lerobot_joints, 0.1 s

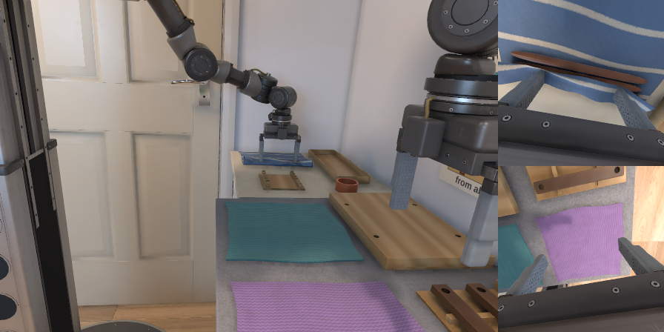R joints 70 47 -92 81 -71 -11 122, 519 -401 180, 0 0 -100, 0 -100 0, 110. L joints 28 15 1 50 -50 -73 -55, 540 362 26, 0 0 -100, 100 -8 0, 108. Torso joints 916. Base. Camera 267 -686 335, 15 94 -30, 99 -15 5
{"right_j1.pos": 69.7, "right_j2.pos": 47.2, "right_j3.pos": -91.6, "right_j4.pos": 81.0, "right_j5.pos": -71.4, "right_j6.pos": -10.9, "right_j7.pos": 122.2, "right_grip.pos": 100, "left_j1.pos": 27.6, "left_j2.pos": 15.3, "left_j3.pos": 1.4, "left_j4.pos": 49.8, "left_j5.pos": -49.5, "left_j6.pos": -72.7, "left_j7.pos": -55.1, "left_grip.pos": 99, "t1.pos": 915.7, "forward.pos": 0.0, "left.pos": 0.0, "turn_left.pos": 0.0}

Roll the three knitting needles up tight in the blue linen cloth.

{"right_j1.pos": 69.7, "right_j2.pos": 47.2, "right_j3.pos": -91.6, "right_j4.pos": 81.0, "right_j5.pos": -71.4, "right_j6.pos": -10.9, "right_j7.pos": 122.2, "right_grip.pos": 100, "left_j1.pos": 27.6, "left_j2.pos": 15.3, "left_j3.pos": 1.4, "left_j4.pos": 49.7, "left_j5.pos": -49.5, "left_j6.pos": -72.6, "left_j7.pos": -55.1, "left_grip.pos": 99, "t1.pos": 915.7, "forward.pos": -0.1, "left.pos": 0.0, "turn_left.pos": 0.0}
